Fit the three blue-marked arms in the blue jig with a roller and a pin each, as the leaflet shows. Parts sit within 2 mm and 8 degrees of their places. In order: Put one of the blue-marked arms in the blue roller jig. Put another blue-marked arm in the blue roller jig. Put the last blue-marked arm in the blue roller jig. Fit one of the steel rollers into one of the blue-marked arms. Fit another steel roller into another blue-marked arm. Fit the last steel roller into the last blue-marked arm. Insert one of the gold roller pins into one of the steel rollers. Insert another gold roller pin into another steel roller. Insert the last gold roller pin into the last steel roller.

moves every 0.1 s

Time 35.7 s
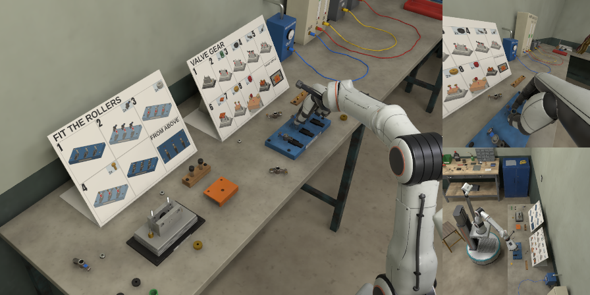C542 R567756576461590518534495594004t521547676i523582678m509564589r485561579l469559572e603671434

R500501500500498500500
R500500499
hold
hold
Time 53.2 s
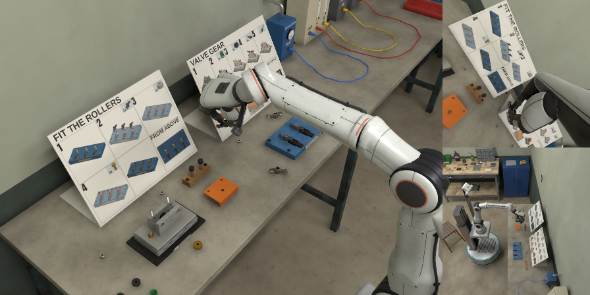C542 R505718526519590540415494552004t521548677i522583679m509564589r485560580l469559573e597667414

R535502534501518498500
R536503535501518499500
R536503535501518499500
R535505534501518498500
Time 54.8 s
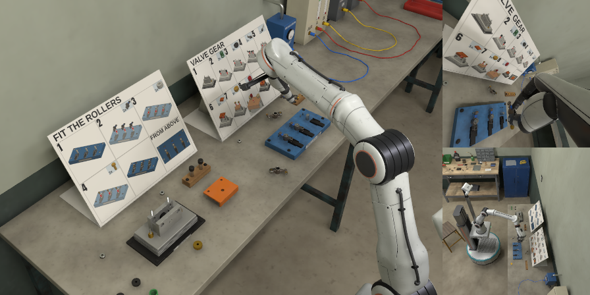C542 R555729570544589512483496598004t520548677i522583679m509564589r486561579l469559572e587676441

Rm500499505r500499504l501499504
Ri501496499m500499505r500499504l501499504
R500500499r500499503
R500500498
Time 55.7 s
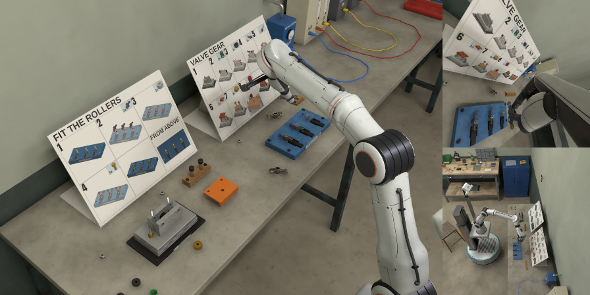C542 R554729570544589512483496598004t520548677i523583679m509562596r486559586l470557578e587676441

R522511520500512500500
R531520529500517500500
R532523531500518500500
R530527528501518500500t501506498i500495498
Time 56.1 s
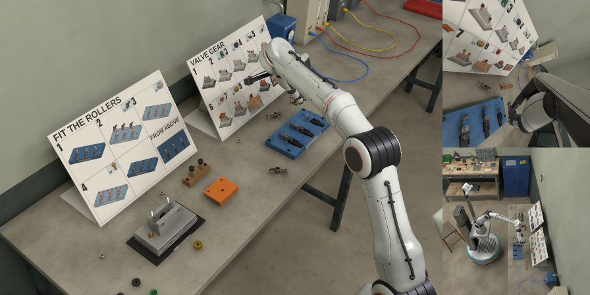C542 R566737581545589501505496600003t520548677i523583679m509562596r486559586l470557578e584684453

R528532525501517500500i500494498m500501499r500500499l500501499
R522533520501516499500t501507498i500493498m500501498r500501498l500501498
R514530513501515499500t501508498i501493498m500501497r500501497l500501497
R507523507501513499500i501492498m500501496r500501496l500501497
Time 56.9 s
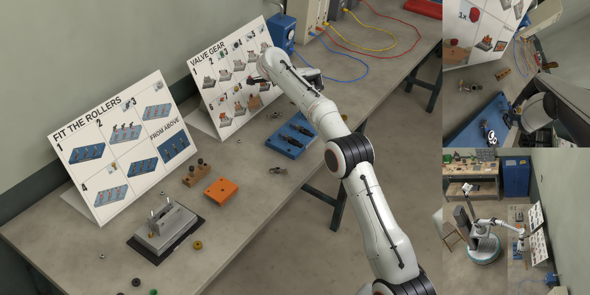C542 R576756590543589485541496591004t520548677i522582678m510564590r485560580l469559573e579705472

R500500499t501504499i500496498m500499502r500500502l501499502
Rm500499504r500499503l501499503
Rt501505499m499499505r500499504l501499503
Ri501496499l501499502
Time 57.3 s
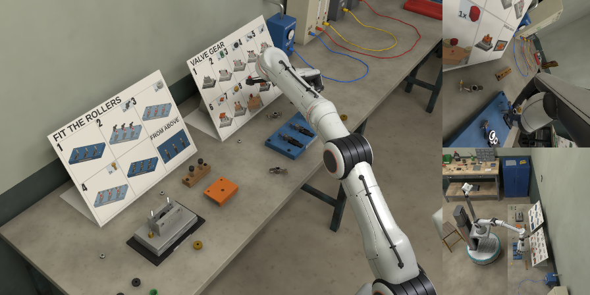C542 R576757590543589485541496591004t520548677i522583678m509563594r486559583l469558576e579705472

hold
hold
hold
Rt501504499i500495499m500500501r500499501l501500501
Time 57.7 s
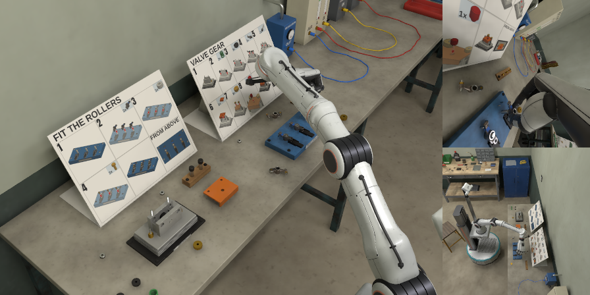C542 R576757590543589485541496591004t520548677i523583678m509563595r486559585l469557577e579705472

hold
hold
hold
R501500499501501501500
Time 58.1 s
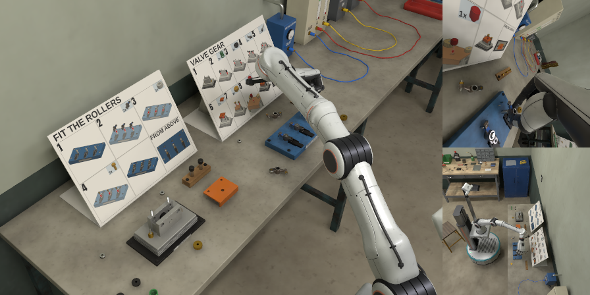C542 R576757590543589485541496591004t521548677i522583678m509563596r486558586l470557578e579705472

R501502500502502502500
R502502500
R501502499501501501500
R500502499
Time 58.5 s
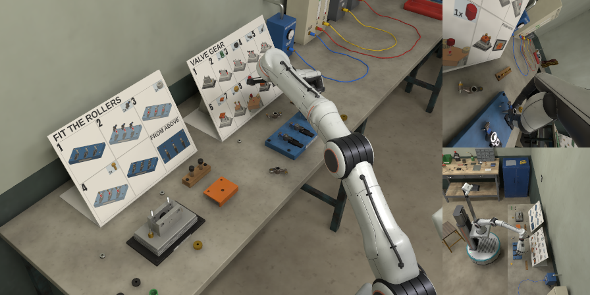C542 R576758590541590485544495590004t521548677i522583678m509563596r486558586l470557578e579704472

R500502499
R501503499
R501505499
R500506499
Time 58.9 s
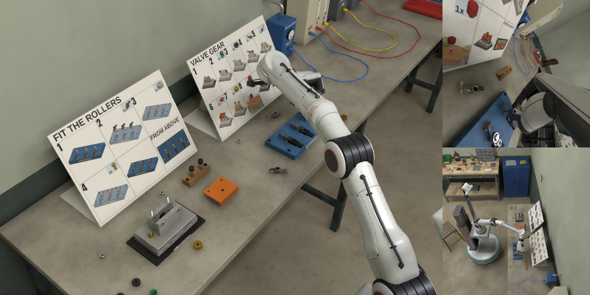C542 R576760590541590485544495590004t521548677i522583678m509563596r486558586l470557578e579704472

R500506499
R500506499
R500505499
R500503499
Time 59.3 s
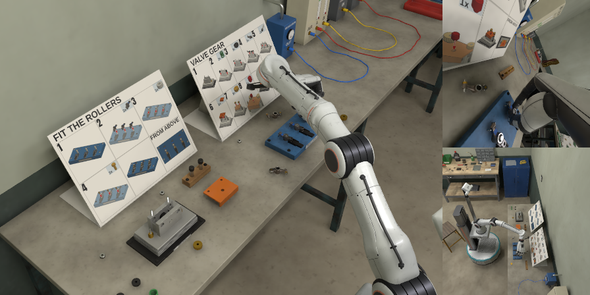C542 R576763590541590485544495590004t521548677i522583678m509563596r486558586l470557578e579704472

R500502499
hold
hold
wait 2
R500499499t500503499i500496499
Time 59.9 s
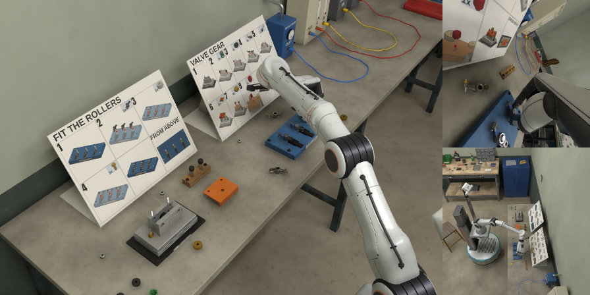C542 R576764590541590485544495590004t520548677i522583678m509563596r486558586l470557578e579704472

R500500499t500501500i500499500
Rt500499500i500501500
Rt500499500i500501500
Rt501498500i500502500
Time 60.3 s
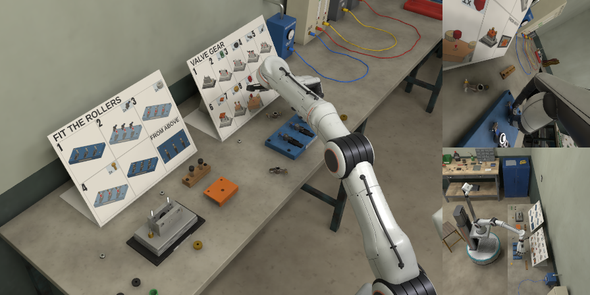C542 R576764590541590486544495590006t520546677i522584679m509563596r486558586l470557578e579704472

Rt501497500i500503500
R500497498t501494500i499506500m500500501r500500501l500500501
R500494498m500500503r500500503l500499502
R500491499t501498500r500498504l501498504
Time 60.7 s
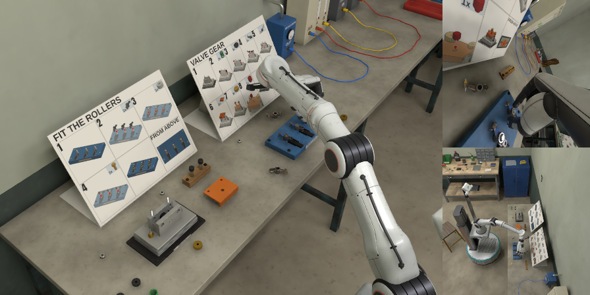C542 R576763590541590486544495590014t521541677i522589679m509563598r486558588l469556579e579704472

R501489499t501501500m500500503r500498505l501498504
R501486499m500500503r500499504l501500502
R500485499m500500503r500500503l500500502
R500490499m500500503r500501502l500501502
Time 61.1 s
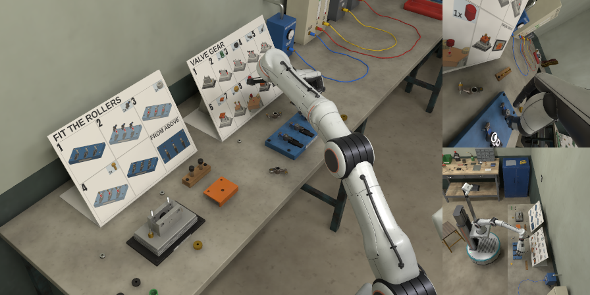C542 R576758590540590486544495590013t521542677i522591679m509563602r486557592l470555583e579704472

Rm500500503
R501499499r500500501
Rm500499502
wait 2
Rt500499500i500502500
Rt499487502i498517502
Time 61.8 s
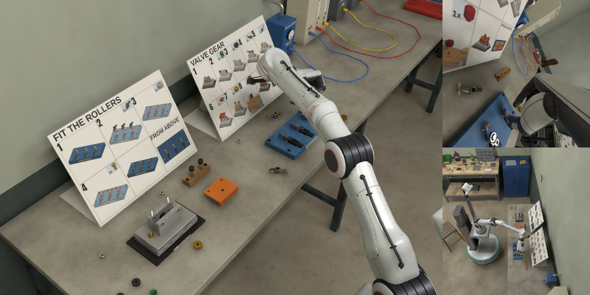C542 R576757590541590486544495590013t521542677i522591679m509562605r486557594l469556584e579705472

Rt500466503i499534502
Rt500455501i499543500
Rt501457497i501539496
Rt500473495i501524495
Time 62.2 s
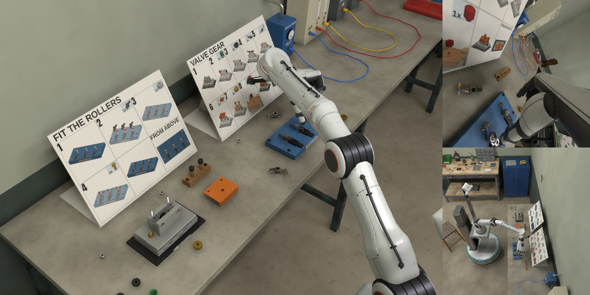C542 R576757590541590486544495590081t521497679i520637679m509562605r486557594l469556584e579705472

hold
hold
hold
hold
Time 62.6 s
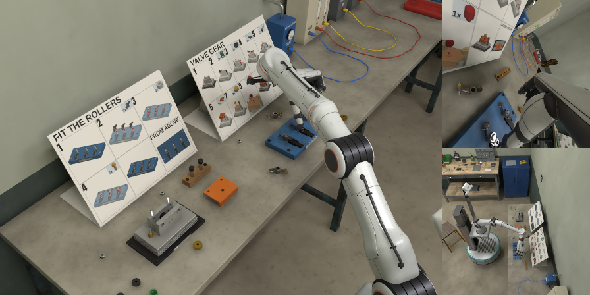C542 R576757590541590486544495590097t521484675i521644678m509562605r486557594l469556584e579705472

R497494496501500502500t500507501i500497500
R493490493501500503500t500513501i500492500
R486487488501500503500t500515501i500491500
R478489482501500504500t500513500i500492499
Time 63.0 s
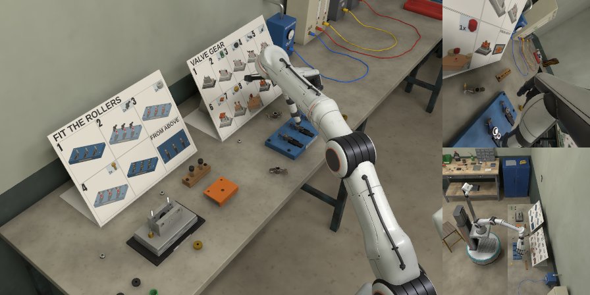C542 R571754587537592487544495590078t521499677i521634678m509562605r486557594l469556584e579701469

R471489477502500504500t500513500i500491499
R466490474502500504500t500513500i500489500
R464492472501499504500t500513500i500488500
R464494472501499504500t500511500i500487500
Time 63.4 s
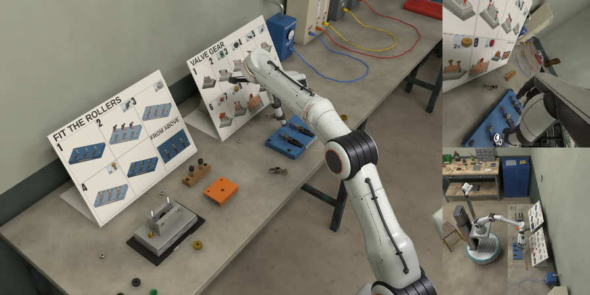C542 R556750576531594490543495590055t521515677i521620678m509562605r486557594l469556584e577694461

R465495473501500504500t500510496i500488495
R464497472500500504500t500509491i500488487
R465497472500500504500t501510484i502488480
R465497473501500504500t501507485i502490484
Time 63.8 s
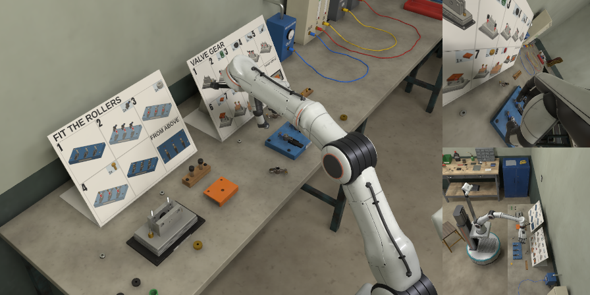C542 R539749564526596492543496590032t522528664i523602661m509562605r486557594l469556584e573689453

R465498473501500504500t501503491i502490492
R464499473500500504500t501506493i501490498
R465499473500500504500t502511496i501494500
R465500473501500504500i501496500
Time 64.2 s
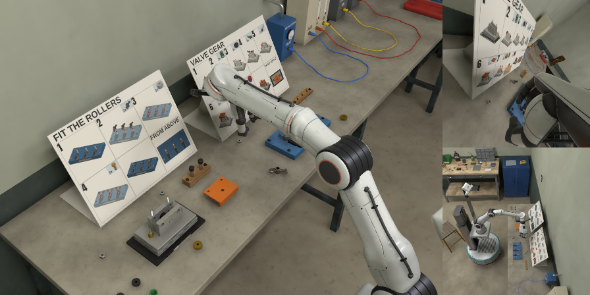C542 R523749553520598494543496590018t524537655i524592657m509561605r486557594l469556584e569687448

R465500473501499504500t501507499i500498500
R465500473500499504500
R465501473500500504500
R465502473501500504500t500498500
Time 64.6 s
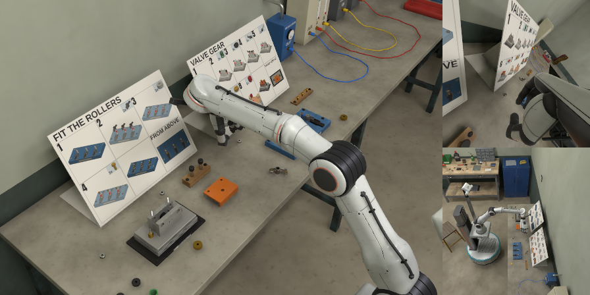C542 R506750541515599496543497590013t524542655i524591657m509561605r486557594l469556584e565687443

R465502474501499504500t500499499i501497499m500500499r500500499
R465503473501499505500t500499500i500499500m500500501r500500501
R466504473501500505500t500501500m500500501r500501500
R466505473500500504500t500502500r500500501
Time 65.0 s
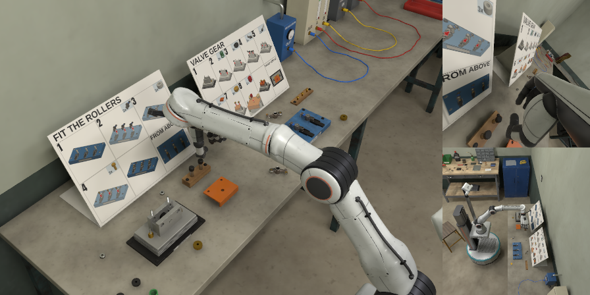C542 R490752529509600499543497590013t524541654i525590657m509561605r486557594l469556584e560688439

R466505474500499504500t500502500i500501500
R465506474501499504500
R466507474501500504500
R465509473501500505500
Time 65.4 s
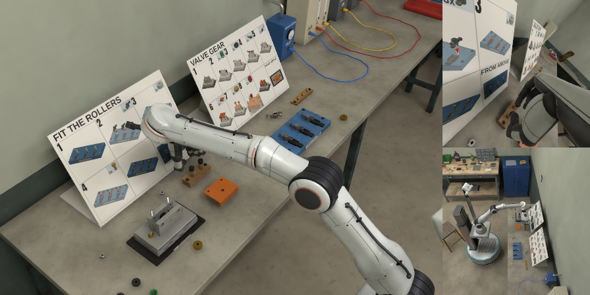C542 R473755518504600500543498590012t524543654i525591657m509561606r486557594l469556584e553692435

R466510474501499505500
R468511475501499504500
R469516476501499504500
R470519478501499505500
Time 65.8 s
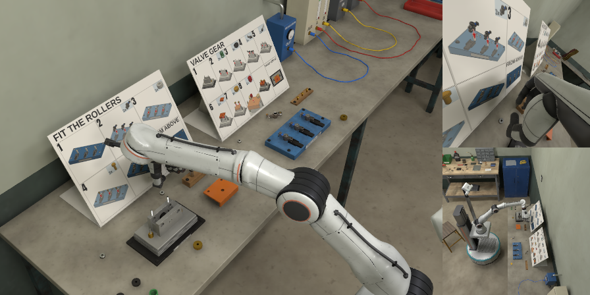C542 R458762507498600503542498591012t524543654i525591657m509561606r486557594l469556584e546697432

R478522483500500505500
R488522489500500504500
R496516496501499503500
R501509499501499503500
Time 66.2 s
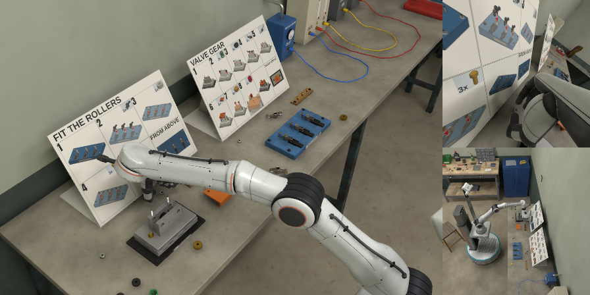C542 R453771503494600504541499591012t524543654i525591657m509561606r486557594l469556584e543699430

R503504501
R502502501
R501501501
hold
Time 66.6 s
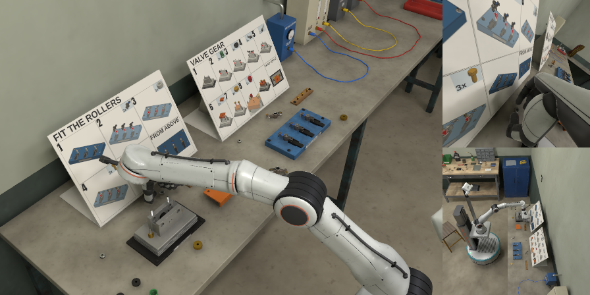C542 R453772504493600504541499591012t524543654i525591657m509561606r486557594l469556584e544698430

R502499500
hold
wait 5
R502498501
hold
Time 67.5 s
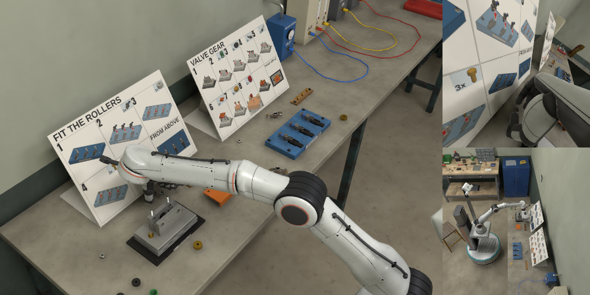C542 R453772504493600504541500591012t524543654i525591657m509561606r486557594l469556584e544698430

hold
hold
R504500502
R507500503t500502500i500497499m500500498r500500497l501500499
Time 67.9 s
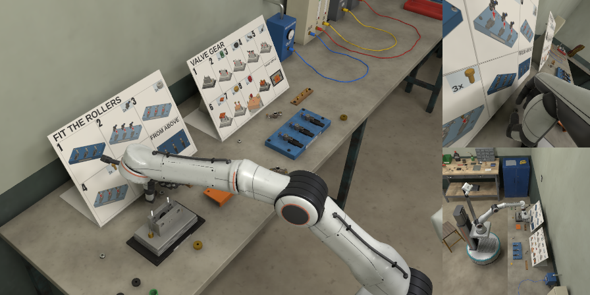C542 R454772504493600504541499591012t524543654i525591657m509561606r486557594l469556584e545697430

R508501503i500498500m500501500r500500499l501500500
R507502503t500501500i500499500
R505504502t500501499i500498499m500500498r500501498l500500498
R503505501t500499500i500499500m499500500r500500501l500500501
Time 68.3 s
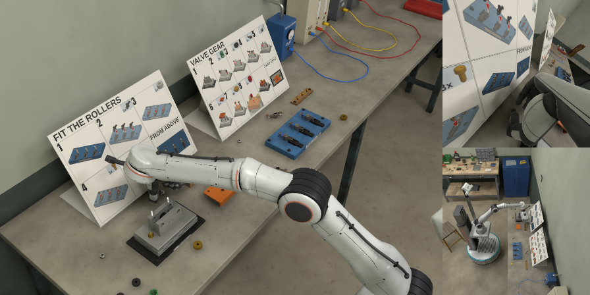C542 R456774505492600504541500591009t525545654i525588656m509562604r486557592l470556583e546696430

R501504500t500501500i500498499m500500498r500500499l500500499
R501504500i500498500m500500497r500500497l500501498
R501503500t500500501i500499500m500500501r500500501l500500501
R502502500t500502500i500499500m499500500r500500499l501500500
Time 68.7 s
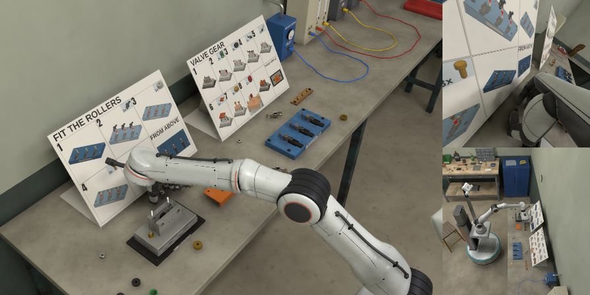C542 R456776505493600504541500591008t525545654i525587656m509562603r486557592l470556583e546696430

Rt500501500i500501500m500500503r500500503l500500502
Rm500500502l500500501
R501499500
hold
Rt500502500i500498500
Rt500504500i500496500
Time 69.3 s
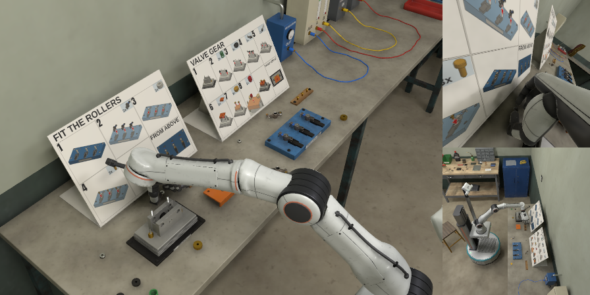C542 R456776505493600504541500591006t525547654i525587656m509561605r486557594l469556584e546696430

hold
Rt500503500i501495500
Rt500503500i501495500
hold
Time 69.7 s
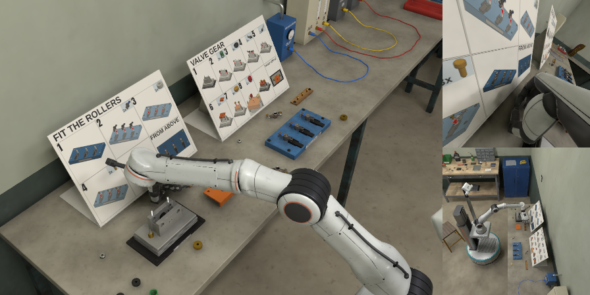C542 R456776505492600504541500591000t525551654i526582657m509561605r486557594l469556584e546696430

Rt500498500i499500500
Rt500500499i500498499m500500499r500500499l501500499
Rt500502498i500497498m500500496r500500496l501501496
Rm500500495
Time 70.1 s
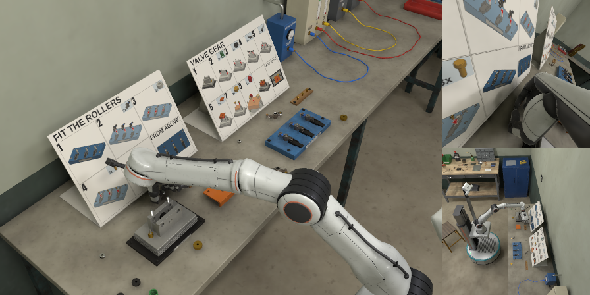C542 R456776505492600504541500591000t525551653i526581656m509562603r486557591l470556582e546696430

Rt500503499i500497499m500500495r500500496l501500496
Rm500500495r500500496l500501497
Rm500500496r500500496l500501497
Rm500500496r500501496l500501497
